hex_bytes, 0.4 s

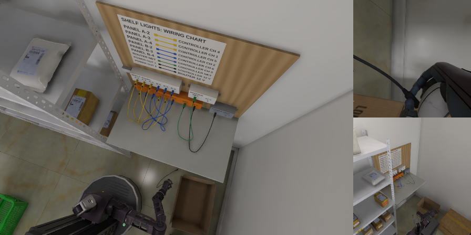R -29 1720 -11, 74 66 15, -8 -14 99, 2, tips 15 29 91, 15 48 92, 6 38 55, -8 36 49, -19 34 44. Base. Camera 1977, 1 94 33, 100 -1 0

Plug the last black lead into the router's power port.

7867FF7B27937BA79DFFF7F67E780D7EE81380B8007F381A8007F280F80A80080D800800800
